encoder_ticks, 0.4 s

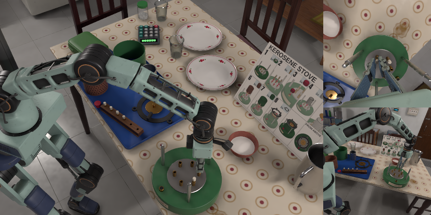R joints -14 59 -8 60 8 62 -12, 670 118 890, 1 0 -100, 31 -95 0, 11. Torso joints 370. Base. Camera 803 -515 1958, -26 60 -76, 93 38 -2
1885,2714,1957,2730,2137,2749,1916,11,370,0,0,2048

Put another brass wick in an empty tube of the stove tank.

1886,2732,1959,2729,2137,2732,1916,7,370,0,0,2048
